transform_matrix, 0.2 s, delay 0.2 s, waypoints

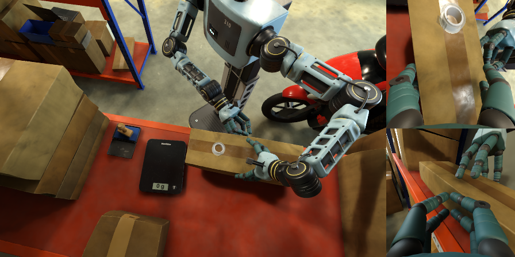R 264 378 89, -6 97 -24, 97 11 20, 0, tips 19 -10 131, 19 7 130, -19 7 130, -19 -10 131. L 333 466 120, 3 -53 -84, -76 -56 33, 112, tips 19 66 131, 19 -69 130, -19 -69 130, -19 67 131. Camera 581 489 771, -22 -33 -92, -83 56 0
right matrix: -0.216 0.975 -0.057 0.264 0.218 0.105 0.970 0.378 0.952 0.197 -0.236 0.089; gripper: 0.000; thumb: 0.019 -0.010 0.131; index: 0.019 0.007 0.130; middle: -0.019 0.007 0.130; ring: -0.019 -0.010 0.131
left matrix: 0.646 -0.763 0.032 0.333 -0.634 -0.559 -0.535 0.466 0.426 0.325 -0.844 0.120; gripper: 0.112; thumb: 0.019 0.066 0.131; index: 0.019 -0.069 0.130; middle: -0.019 -0.069 0.130; ring: -0.019 0.067 0.131

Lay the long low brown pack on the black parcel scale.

right matrix: -0.207 0.977 -0.056 0.344 0.217 0.102 0.971 0.336 0.954 0.189 -0.233 0.089; gripper: 0.027; index: 0.019 0.032 0.136; middle: -0.019 0.029 0.135
left matrix: 0.637 -0.771 0.009 0.408 -0.647 -0.541 -0.537 0.415 0.419 0.337 -0.843 0.120; gripper: 0.103; index: 0.019 -0.041 0.137; middle: -0.019 -0.040 0.137; ring: -0.019 0.066 0.131
